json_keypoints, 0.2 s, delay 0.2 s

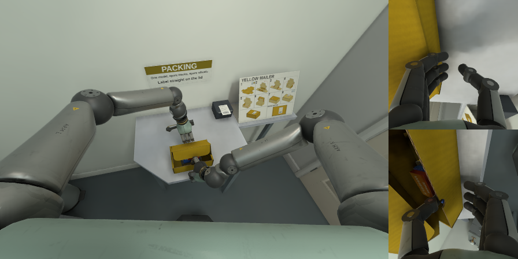R 413 11 854, 47 35 -81, -84 -13 -53, 40, tips 0 -30 145, 23 28 147, 0 28 147, -23 28 147. L 594 46 877, 0 -18 -98, 98 18 -3, 18, tips 0 19 145, 23 -18 147, 0 -17 147, -23 -17 147. Base. Head 1 53. Camera 132 1 1564, 60 1 -80, 2 -100 0
{"right": {"points": [357.2, -30.9, 952.1, 438.3, 14.7, 870.5, 387.8, 7.0, 838.3], "thumb": [0.0, -30.0, 145.3], "index": [23.0, 28.0, 146.6], "middle": [0.0, 28.1, 146.5], "ring": [-23.0, 27.7, 146.5]}, "left": {"points": [594.1, 66.8, 995.1, 612.6, 49.0, 876.4, 575.6, 42.4, 877.5], "thumb": [0.0, 18.8, 144.8], "index": [23.0, -17.8, 146.9], "middle": [0.0, -16.5, 146.9], "ring": [-23.0, -16.9, 147.0]}, "base": [0.0, 0.0, 0.000], "head": [0.021, 0.920]}

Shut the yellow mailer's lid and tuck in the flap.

{"right": {"points": [353.1, -36.4, 953.6, 432.4, 11.9, 871.8, 382.3, 2.6, 839.8], "thumb": [0.0, -29.1, 144.5], "index": [23.0, 28.1, 146.6], "middle": [0.0, 28.2, 146.4], "ring": [-23.0, 28.5, 146.5]}, "left": {"points": [534.6, 40.0, 1060.6, 557.6, 36.8, 941.4, 521.1, 29.3, 940.4], "thumb": [0.0, 18.4, 144.7], "index": [23.0, -17.5, 146.9], "middle": [0.0, -17.0, 146.4], "ring": [-23.0, -16.8, 147.0]}, "base": [0.1, 0.0, 0.000]}
